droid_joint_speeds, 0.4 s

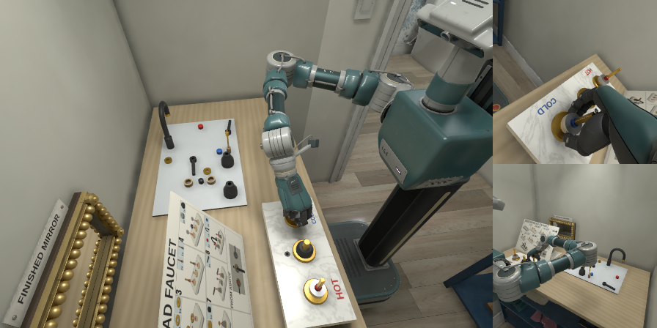R joints 96 29 -97 111 113 -53 -35, 392 88 83, 1 -1 -100, -31 95 -1, 30, tips 14 23 124, 24 68 125, 6 68 125, -10 41 57, -21 41 52. Torso joints 583. Base. Camera 566 456 717, -7 -67 -74, -99 12 -2

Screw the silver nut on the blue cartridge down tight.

[0.29, 0.06, -0.30, 0.49, -1.32, 0.31, 2.35, 0.85, 0.005, 0.000, 0.001, 0.000, 0.000, 0.000, 0.000, 0.000, 0.000, 0.001, 0.006, -0.004, -0.002, 0.004, -0.004, 0.000, 0.000, 0.000, 0.000]
